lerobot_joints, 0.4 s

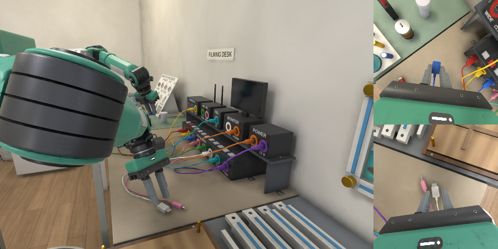R joints 89 54 -113 127 -123 90 -42, 474 -304 38, 22 -37 -90, -86 -51 0, 29. L joints 100 49 -109 115 -113 85 -68, 582 282 130, 31 29 -91, 68 -73 0, 20. Torso joints 623. Camera 360 -805 400, 34 89 -29, 94 -35 1
{"right_j1.pos": 89.0, "right_j2.pos": 53.8, "right_j3.pos": -113.1, "right_j4.pos": 127.0, "right_j5.pos": -123.3, "right_j6.pos": 89.8, "right_j7.pos": -41.7, "right_grip.pos": 26, "left_j1.pos": 99.9, "left_j2.pos": 49.3, "left_j3.pos": -108.9, "left_j4.pos": 115.4, "left_j5.pos": -113.0, "left_j6.pos": 85.3, "left_j7.pos": -68.3, "left_grip.pos": 18, "t1.pos": 622.8}

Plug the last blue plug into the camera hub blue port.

{"right_j1.pos": 89.0, "right_j2.pos": 53.8, "right_j3.pos": -113.1, "right_j4.pos": 127.0, "right_j5.pos": -123.3, "right_j6.pos": 89.9, "right_j7.pos": -41.7, "right_grip.pos": 26, "left_j1.pos": 100.5, "left_j2.pos": 52.4, "left_j3.pos": -108.6, "left_j4.pos": 118.3, "left_j5.pos": -114.7, "left_j6.pos": 78.4, "left_j7.pos": -84.8, "left_grip.pos": 0, "t1.pos": 622.1}
